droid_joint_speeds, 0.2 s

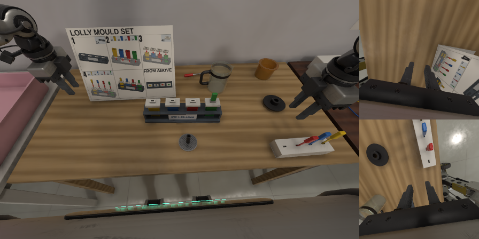R joints 110 87 -114 121 -91 86 -55, 335 -371 197, 0 1 -100, -100 1 0, 32. L joints 90 56 -97 81 -89 82 -68, 500 356 171, 0 -1 -100, 100 -5 0, 28. Torso joints 427. Base. Head -4 57. Camera 110 -4 526, 54 -3 -84, -6 -100 0

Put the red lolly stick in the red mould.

[-0.06, 0.74, 0.13, -0.02, -0.19, 0.19, -0.75, 0.71, 0.00, 0.00, 0.00, -0.01, 0.00, 0.00, 0.00, 0.75, 0.000, 0.000, 0.000, 0.00, 0.00, 0.00]
